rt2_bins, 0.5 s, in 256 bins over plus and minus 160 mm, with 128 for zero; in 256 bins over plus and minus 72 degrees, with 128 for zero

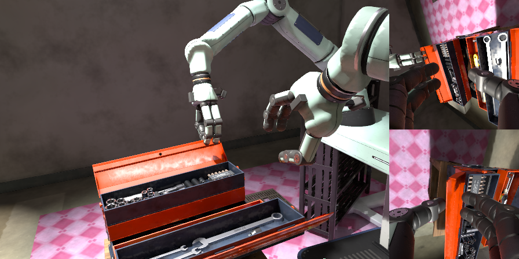R 690 -73 262, 7 34 -94, -11 94 33, 24, tips 0 -25 177, 15 22 178, -15 22 178. L 648 308 378, 10 -71 -70, 10 71 -70, 48, tips 0 36 177, 15 -35 178, -15 -35 178. Camera 970 857 618, -23 -92 -31, -96 27 -8

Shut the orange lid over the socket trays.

0 122 176 139 92 124 129 220 128 129 127 128 128 128 128 128 128 128 129 128 128 128 128 174 128 128 128 128 128 128 128 128 128
